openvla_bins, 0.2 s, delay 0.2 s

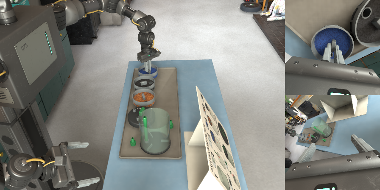R -167 210 836, 75 5 67, 37 80 -47, 110. L 33 -157 1613, 6 80 60, -81 39 -44, 11. Camera 901, -6 -79 -60

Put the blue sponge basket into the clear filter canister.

128 128 128 128 128 128 255 127 110 115 128 128 128 0
